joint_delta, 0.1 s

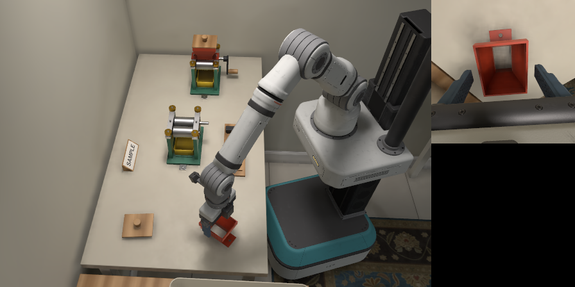R joints -28 39 96 -1 46 81, 558 249 83, -1 -1 -100, -80 -60 2, 94. Torso joints 482. Base. Camera 710 800 1142, -16 -61 -77, -96 26 -1

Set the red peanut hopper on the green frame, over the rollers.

R501513503499483500500 B500500500
